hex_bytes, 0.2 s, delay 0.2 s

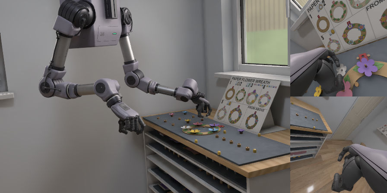R -81 369 1345, 0 100 0, 85 0 -52, 22, tips 15 21 109, 23 73 110, 5 43 74, -11 40 66, -27 37 59. L 311 460 1947, 0 100 0, -70 0 -71, 11, tips 15 -28 108, 22 -64 109, 5 -44 68, -11 -41 61, -27 -39 55. Base. Camera 519, -1 16 99, 100 7 0

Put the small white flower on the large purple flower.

800800800800800800C4A8008008008008008008008008008008008008008008008E68348218197F77BEE97800800800800800800800800800800800800800800800800800800
